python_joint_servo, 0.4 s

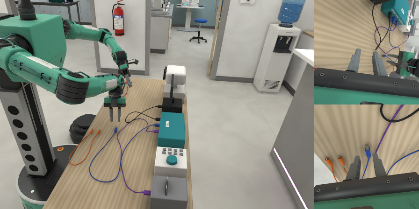R joints 84 29 -109 108 73 -90 -11, 502 -151 879, 3 -33 -94, 100 8 1, 28. L joints 55 61 -77 123 -117 34 -107, 527 145 948, 40 -65 -64, -1 -70 71, 27. Torso joints 685. Base. Camera 775 -1107 1573, -5 85 -52, 100 8 4
right.servo_j([1.469, 0.501, -1.906, 1.893, 1.278, -1.572, -0.192])
right.gripper.move(0.028)
left.servo_j([0.964, 1.069, -1.339, 2.146, -2.047, 0.598, -1.869])
left.gripper.move(0.027)
torso.move(0.685)
base.move(0.000, 0.000, 0.000)

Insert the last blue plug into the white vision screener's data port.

right.servo_j([1.456, 0.500, -1.914, 1.876, 1.265, -1.561, -0.206])
